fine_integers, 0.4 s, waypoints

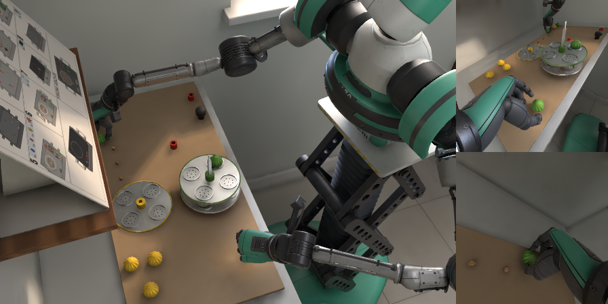R 619 -457 30, 0 0 -100, 92 -39 0, 18, tips 15 23 124, 15 69 126, 6 43 71, -10 40 63, -21 39 57. L 378 95 70, -26 -33 -91, -79 61 0, 27, tips 15 -18 125, 15 -76 126, 7 -44 74, -10 -40 66, -22 -39 59. Base. Camera 718 609 1152, -29 -57 -77, -89 45 0
61916,-45736,3015,-26143,-17381,-82,1826,1501,2309,12435,1497,6923,12578,591,4347,7076,-970,4005,6292,-2134,3898,5689,37832,9458,6960,12063,-24572,2640,2730,1481,-1769,12456,1533,-7612,12579,655,-4386,7398,-955,-4008,6610,-2165,-3936,5910,0,0,0

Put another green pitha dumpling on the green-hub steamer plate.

61796,-45440,4719,-26104,-17440,-83,304,1519,2829,12361,1526,6486,12503,586,4343,6955,-979,4028,6185,-2132,4004,5511,37816,9459,6966,12063,-24573,2642,2733,1496,-1776,12457,1537,-7619,12578,649,-4400,7357,-959,-4008,6616,-2153,-3937,5920,-4,-5,0
